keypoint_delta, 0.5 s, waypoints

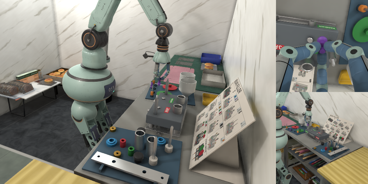R 140 350 990, 1 100 0, 66 -1 75, 8, tips 0 -11 146, 10 6 146, -11 6 146. Base. Camera 543, 2 41 91, 100 -5 0

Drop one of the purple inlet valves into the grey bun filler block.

R555490395502500506493500493t500508496i490494494m511493494 B500500500
